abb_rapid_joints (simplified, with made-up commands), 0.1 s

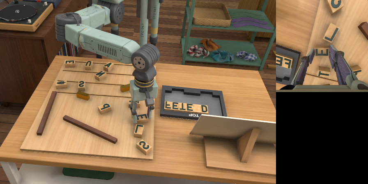R joints 7 101 -89 83 -79 93 42, 701 329 43, 0 0 -100, 55 -83 0, 44. Torso joints 617. Base. Camera 1369 521 728, -73 -23 -64, -33 94 3
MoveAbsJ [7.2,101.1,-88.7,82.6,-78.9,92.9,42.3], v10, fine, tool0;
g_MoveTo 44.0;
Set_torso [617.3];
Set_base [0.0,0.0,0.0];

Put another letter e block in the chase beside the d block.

MoveAbsJ [6.8,102.5,-87.6,81.6,-77.7,94.3,42.0], v80, fine, tool0;
g_MoveTo 38.4;
Set_base [-0.2,0.0,0.0];
